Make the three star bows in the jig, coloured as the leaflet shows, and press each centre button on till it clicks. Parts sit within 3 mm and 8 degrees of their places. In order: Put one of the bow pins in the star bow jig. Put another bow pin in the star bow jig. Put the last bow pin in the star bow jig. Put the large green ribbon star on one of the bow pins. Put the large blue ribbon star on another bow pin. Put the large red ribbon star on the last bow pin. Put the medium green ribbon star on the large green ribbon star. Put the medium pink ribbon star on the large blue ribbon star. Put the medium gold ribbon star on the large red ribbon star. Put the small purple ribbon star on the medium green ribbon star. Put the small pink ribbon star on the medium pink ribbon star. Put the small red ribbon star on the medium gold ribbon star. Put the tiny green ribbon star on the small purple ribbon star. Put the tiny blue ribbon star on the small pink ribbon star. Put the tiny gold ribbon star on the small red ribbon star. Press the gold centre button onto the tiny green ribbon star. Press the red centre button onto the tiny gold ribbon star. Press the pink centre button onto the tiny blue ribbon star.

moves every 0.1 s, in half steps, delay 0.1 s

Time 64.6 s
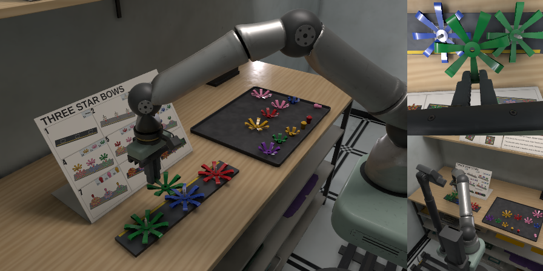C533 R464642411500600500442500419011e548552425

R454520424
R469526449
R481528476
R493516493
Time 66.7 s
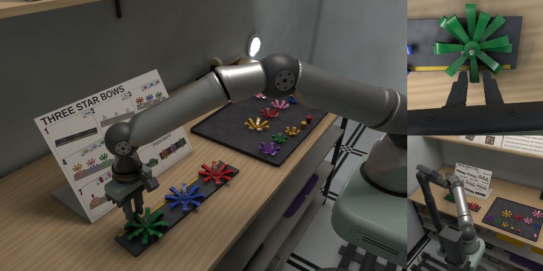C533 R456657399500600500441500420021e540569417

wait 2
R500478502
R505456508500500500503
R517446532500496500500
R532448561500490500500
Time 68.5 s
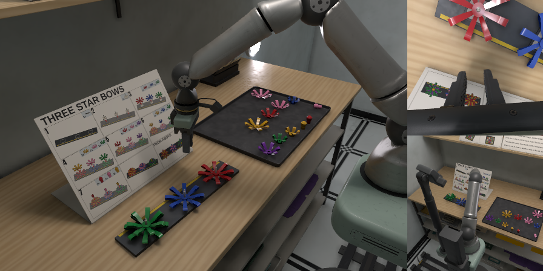C533 R492644463500600500488500401024e568536455

R552500593500472500500
R552500593500472500500
R550500593500472500500
R550500593502470498500
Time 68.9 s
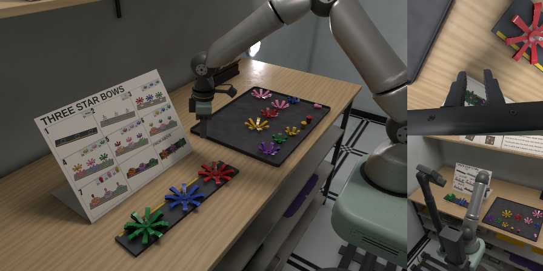C533 R503643481500600500507500400024e577535465

R550500593502470498500
R550500593500472500500e541506550
R550500593500472500500
R552500593500470500500
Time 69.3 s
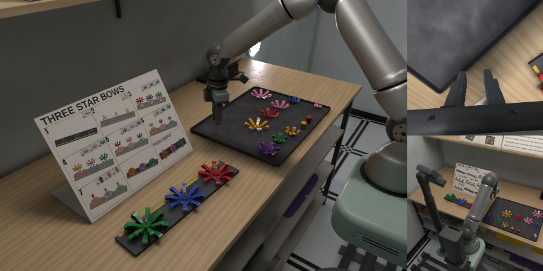C533 R514643502500600500530500405024e586536475

R550500591500470500500
R552500593500472500500
R550500593500474500500
R550500593500474500500
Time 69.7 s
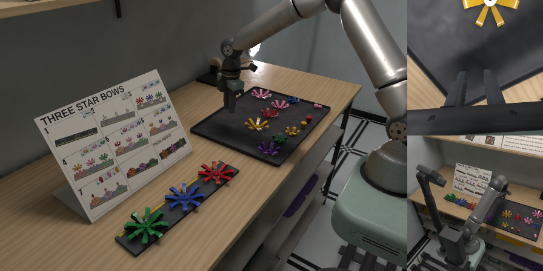C533 R526643522500600500550500414024e594539485

R552500593500474500500
R552502593502474500500
R550500593502476500500
R550500591500476500500
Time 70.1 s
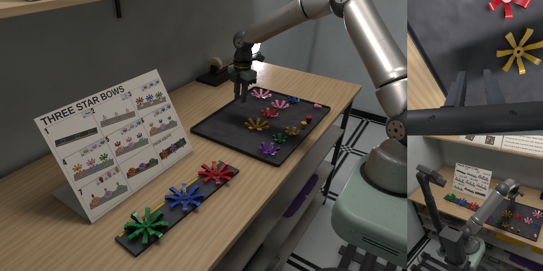C533 R538643543500600500567500426024e601545493

R550502593500478500500
R550502593500480500500
R550506593500482500500
R552514591502482500500
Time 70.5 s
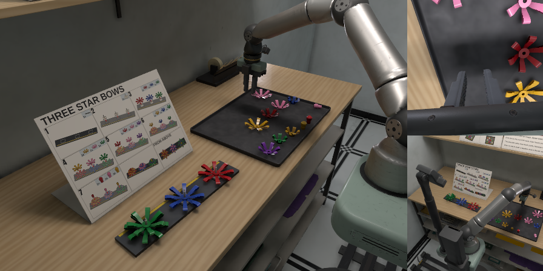C533 R551644566500600499579499439024e606554502

R545528582502484500500
R537538569500488500500
R522542542500492500500
R510538517502496500500
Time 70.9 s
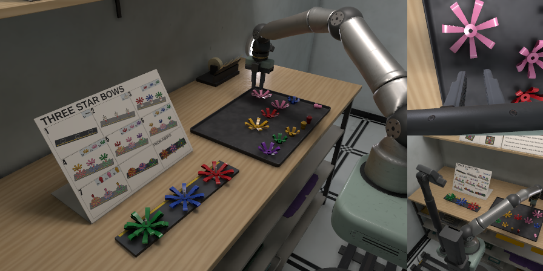C533 R559652581500600499585499447024e608567509

R500520504
R500506500
hold
hold
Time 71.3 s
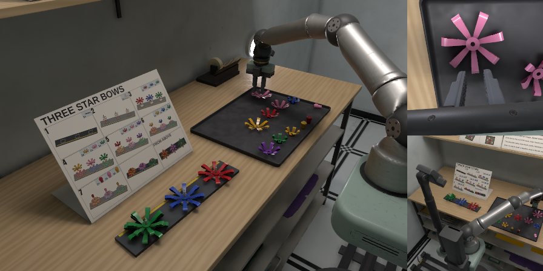C533 R559654581500600500585500448024e608568510

R498518502500498502500
R500534502
R500536502
R500528500
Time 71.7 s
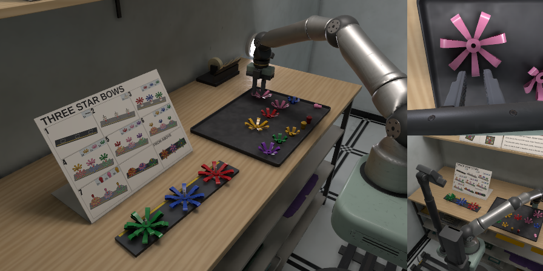C533 R560659582500600500586500448024e608571511

R500516500
hold
hold
R500500500500500500482
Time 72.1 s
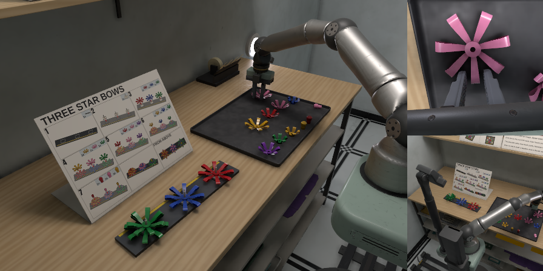C533 R559662582500600500586500448024e607572511

hold
hold
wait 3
R500478500
R498452496e507476493
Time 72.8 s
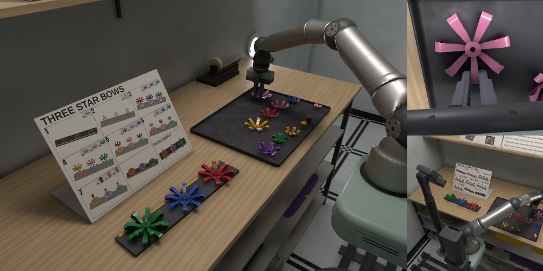C533 R560661582500600500586500448011e608571511

R488430479500506500500e509456485
R480422460500512498500
R467434435500516498500
R457456418500518500500
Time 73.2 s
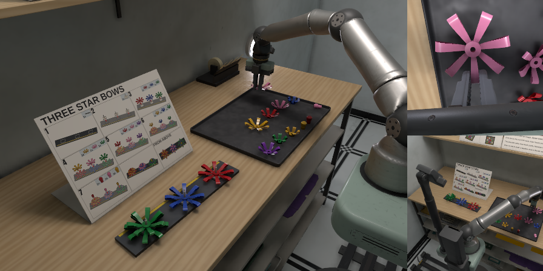C533 R556646575500600501582500443011e608558505

R450476409498520500500
R450490405498522500500
R450498405500526500500
R450498405500528500500
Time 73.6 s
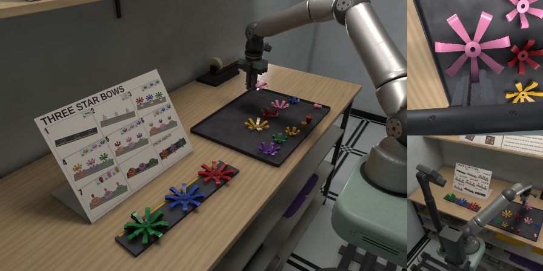C533 R543642552500600501570501428011e604546496

R448498405498528500500
R448500405498530500500
R448500405500530500500
R448500405500532500500
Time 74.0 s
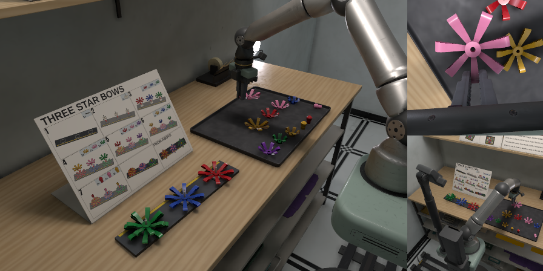C533 R533642534500600500554500416011e596539486

R448500405500534500500
R448500405500534500500
R450500405498536500500
R450498405498536500500e468490459
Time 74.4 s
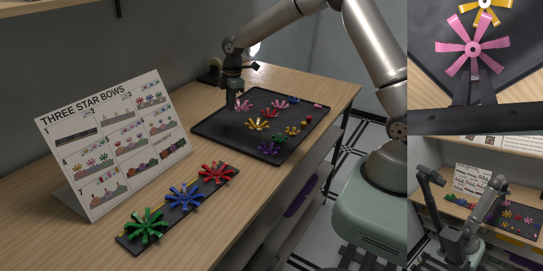C533 R519642510500600500526500404011e588534476

R450500405500536500500e468492459
R450500405500536500500
R452500404500536500500
R454500402500534500500
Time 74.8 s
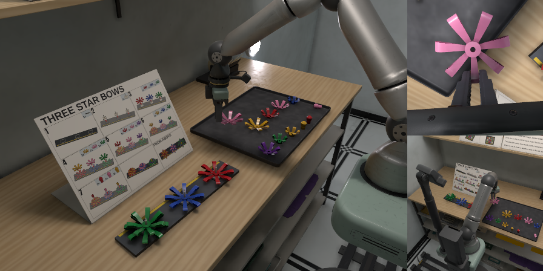C533 R509641491500600500502500400011e580533466

R454500402500534500500
R454500402500534500500
R454500402500532500500
R456500402500530500500
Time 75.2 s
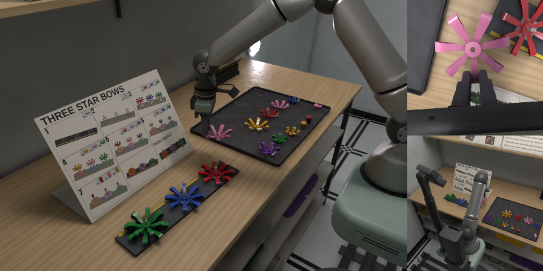C533 R499641469500600501476501403011e572533455

R456500402500530502500
R456500402500528502500
R456500400498524500500
R458504402498522500500
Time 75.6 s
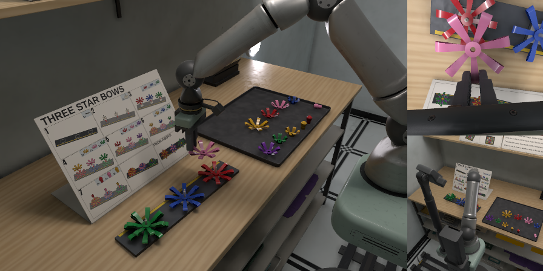C533 R488641448500600501455501411011e564536443

R460512408500520500500
R465518417500516500500
R476526444500510500500
R489528473500506502500
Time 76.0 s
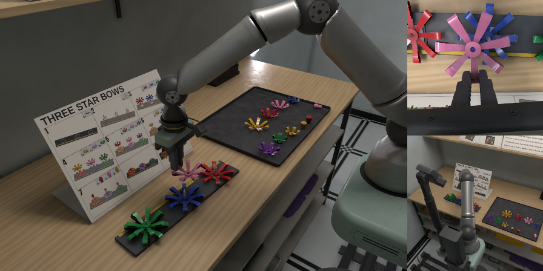C533 R479645428501600501443501418011e557541434

R495518490
hold
R500500500
hold
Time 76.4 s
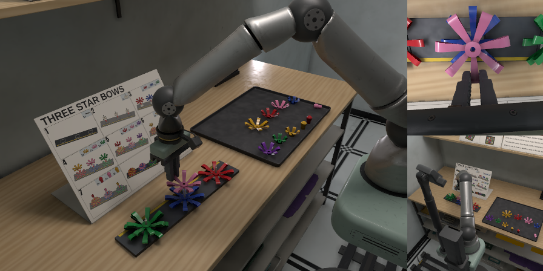C533 R479648426500600501442500419011e556542434

R500502500
R500512500
R500524500500500498500
R500532500
R500532500
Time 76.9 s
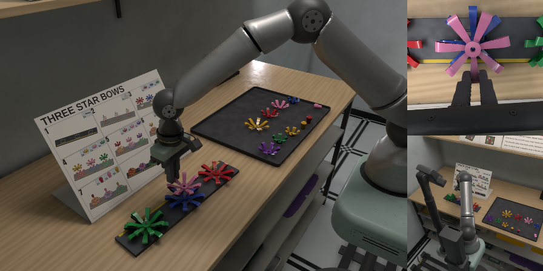C533 R479652426501600500442501419011e554545434

R500528500
R500522500
R500512500
hold
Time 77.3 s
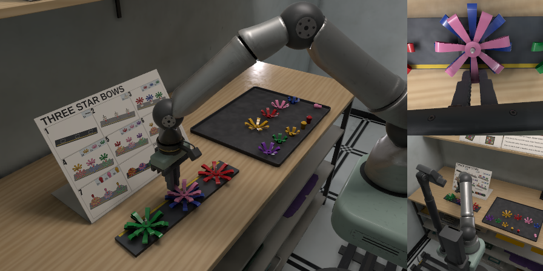C533 R479657426501600500442501419011e552547434

hold
R500500500500500500510
hold
hold
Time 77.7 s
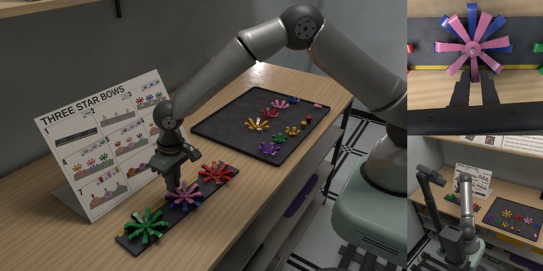C533 R479657426500600500442501419021e552547434

hold
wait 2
R502480502e509490507
R505458508500500500503e519478510
R519446530500502500500e532464517
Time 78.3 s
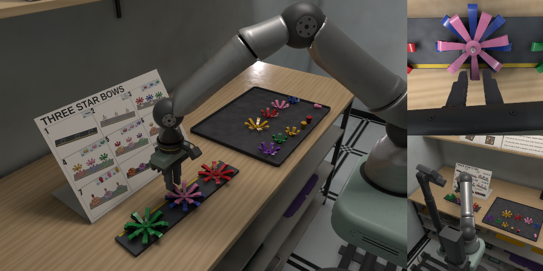C533 R479653427500600500442501419025e554544435

R534446555500504500500
R546460576500504500500
R551478583500506500500
R553490587500508500500
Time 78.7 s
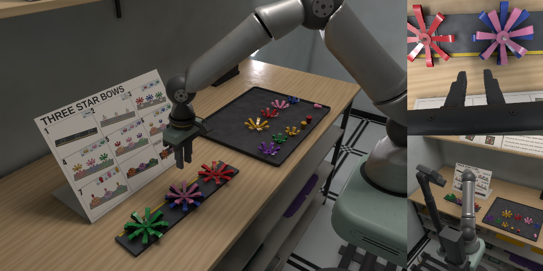C533 R489644442500600501439500421024e564535441

R555496589500508500500
R555500589500508498500
R553500589500508498500
R553500589500510500500
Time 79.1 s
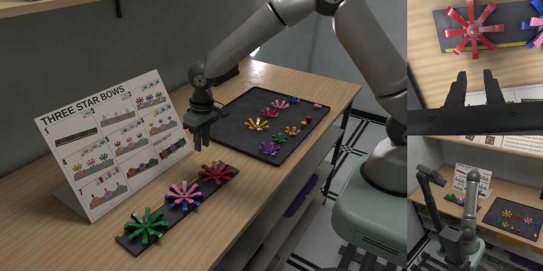C533 R503643464500600500433500425024e572530449

R555500589500510500500
R555500589500510500500
R553500589500510500500
R553500587500510500500
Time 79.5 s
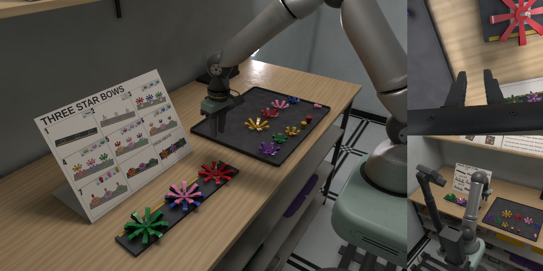C533 R514643481500600500428500430024e580528456

R553500589500510500500
R555500589500510500500
R555500589500508500500
R553500587500508498500
